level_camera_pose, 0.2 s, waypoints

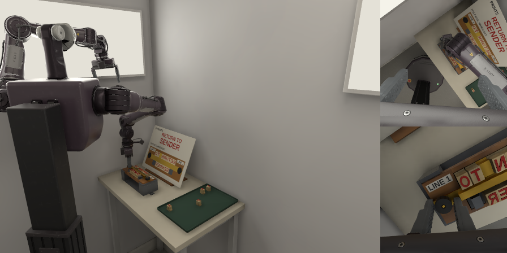R -386 645 1398, 0 100 0, 31 0 -95, 30. L -457 126 1364, 10 99 12, 99 -10 3, 110. Base. Camera 738, 0 28 96, 100 1 0
R404661600500600500531500405030 L386531591510599512599490503110 B500500500

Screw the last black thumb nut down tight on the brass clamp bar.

R403661600500600500573500432030
